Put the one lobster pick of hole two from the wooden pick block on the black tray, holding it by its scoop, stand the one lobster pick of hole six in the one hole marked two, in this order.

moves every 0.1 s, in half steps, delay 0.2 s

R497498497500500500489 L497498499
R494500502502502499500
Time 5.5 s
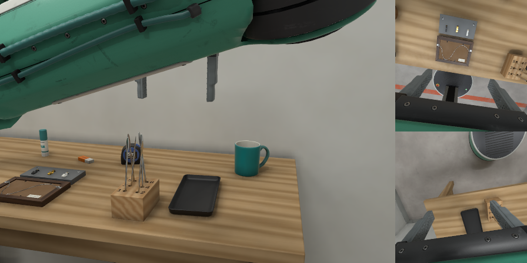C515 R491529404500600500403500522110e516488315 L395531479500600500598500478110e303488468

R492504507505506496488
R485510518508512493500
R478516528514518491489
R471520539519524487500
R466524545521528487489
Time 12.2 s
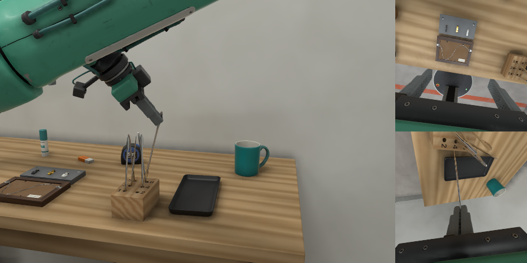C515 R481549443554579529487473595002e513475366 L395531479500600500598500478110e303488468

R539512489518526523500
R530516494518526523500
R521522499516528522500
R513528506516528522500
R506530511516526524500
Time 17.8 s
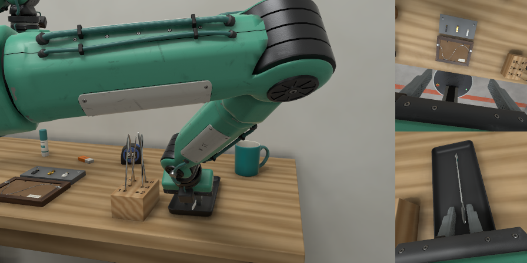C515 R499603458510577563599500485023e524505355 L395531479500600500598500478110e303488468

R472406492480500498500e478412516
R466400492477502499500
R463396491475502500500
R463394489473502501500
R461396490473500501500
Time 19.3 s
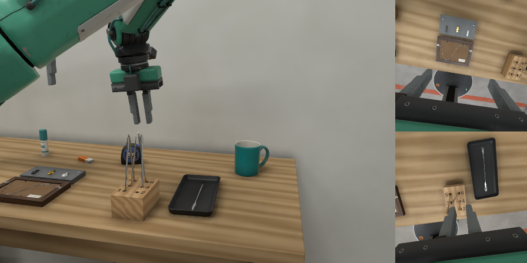C515 R468554464511599506598490485020e500464383 L395531480500600500598500478110e303488468

R497496497
hold
R497498499
R497502499
R497506499
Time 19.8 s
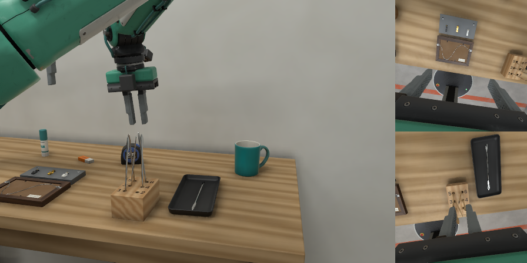C515 R466555465510599503598490485020e499464386 L395531479500600500598500478110e303488468

R497514499501500497500
R497522499
R499530498
R499536498
R500536500
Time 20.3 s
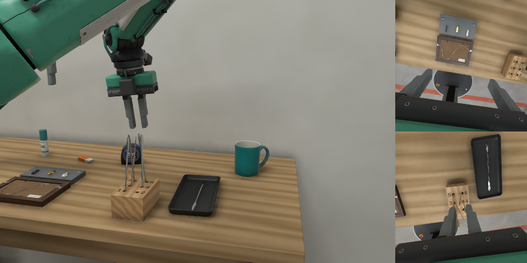C515 R466558465511599504598489485020e499465388 L395531479500600500598500478110e303488468

R500530500
R499518498
R499510498
hold
hold
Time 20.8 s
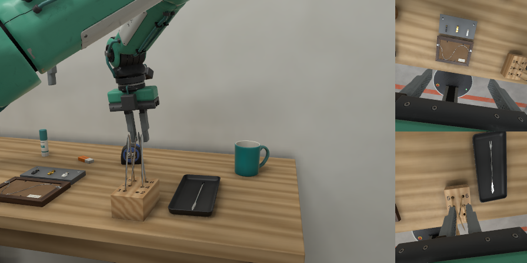C515 R466567466511599504598489485020e499468391 L395531479500600500598500478110e303488468

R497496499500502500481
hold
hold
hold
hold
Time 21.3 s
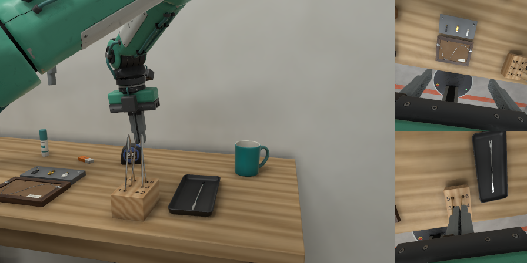C515 R466567466511599504598490484002e499468391 L395531479500600500598500478110e303488468

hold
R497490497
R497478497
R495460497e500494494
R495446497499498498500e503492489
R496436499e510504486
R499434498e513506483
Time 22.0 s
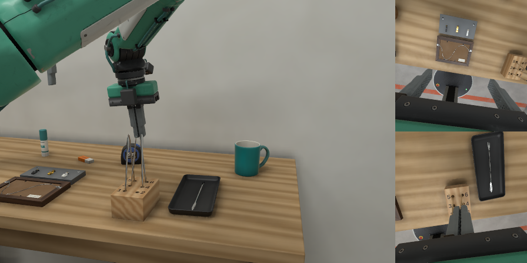C515 R466562465511599504598489484003e499467389 L395531479500600500598500478110e303488468

R511446496501500502500
R523460494501500504500
R529480486504500505500
R527496474504500507500
R512506458504500507500
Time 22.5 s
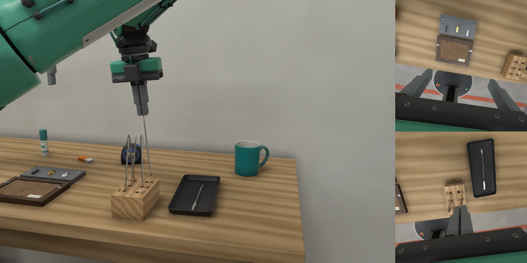C515 R470549465510599504598491485002e503467383 L395531479500600500598500478110e303488468

R491508448504500507500
R475508443504500505500
R467506444502500506500
R470504453
R479502469501500504500
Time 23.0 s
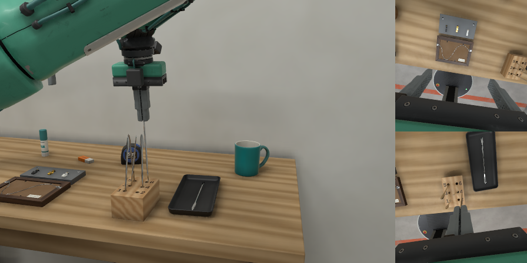C515 R469551453504600508599497485002e509470371 L395531479500600500598500478110e303488468

R489502485
R496500493
hold
hold
hold
hold
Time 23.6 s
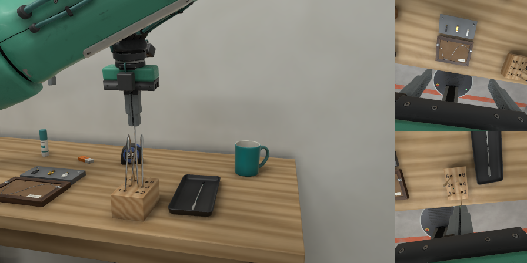C515 R466552448502600509599500485002e511471366 L395531479500600500598500478110e303488468

R497496499
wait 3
R495500497
R495502497
R497504497498500501500
R497508499
R497512499
R497514499501500502500
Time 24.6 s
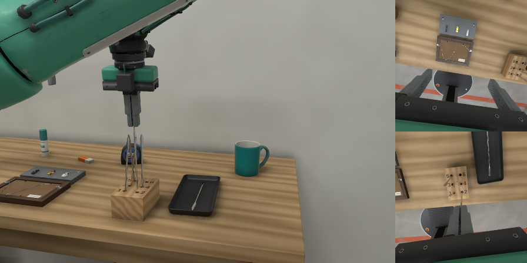C515 R466552448501600509599500485002e511471366 L395531479500600500598500478110e303488468

R499520496503500501500
R500528494505500503500
R501534491505500503500
R504536492505500503500
R502534493505500503500
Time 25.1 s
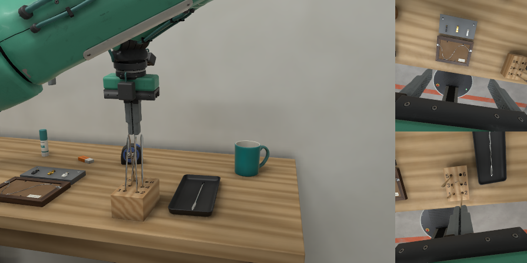C515 R466557448500600510599501485002e512473367 L395531479500600500598500478110e303488468

R500530494505500503500
R499518496
R497508497
R497502499
hold
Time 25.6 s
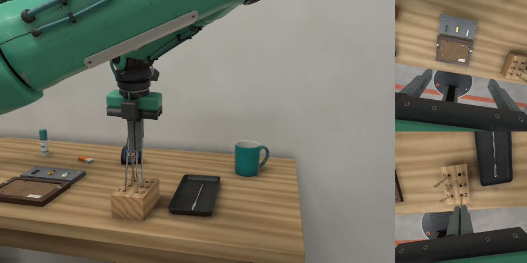C515 R467566446498599513599504485002e515478365 L395531479500600500598500478110e303488468

hold
hold
R497498499
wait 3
R497498499500500500514
hold
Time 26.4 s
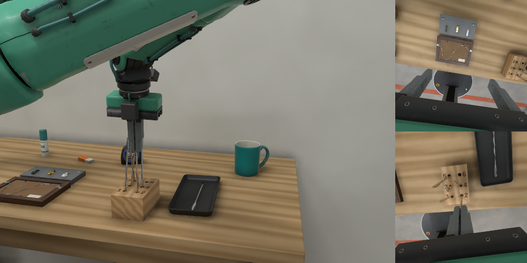C515 R467566446498599513599504485002e514478366 L395531479500600500598500478110e303488468

hold
hold
R499496496
R499490496
R499478496500500500504
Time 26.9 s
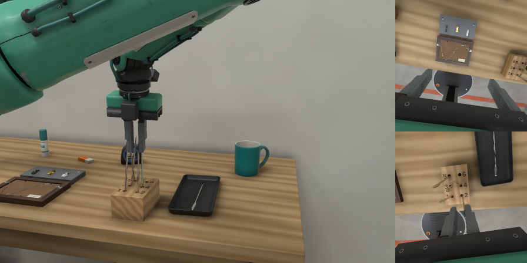C515 R467566446498599513599504485016e514478366 L395531479500600500598500478110e303488468

R499460496
R498446492500500500540
R495436485500500500540
R494434475500500500540
R490438463500500500540
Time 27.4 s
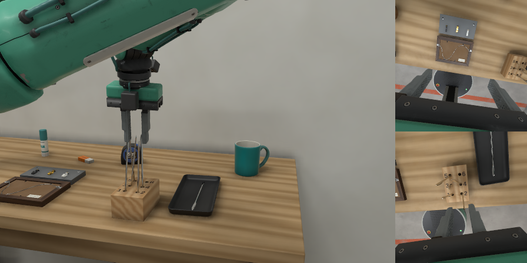C515 R467559446497599513599505485040e514476362 L395531479500600500598500478110e303488468

R488444456499500498530e506502462
R487450454
R489460459
R490472470
R492484482
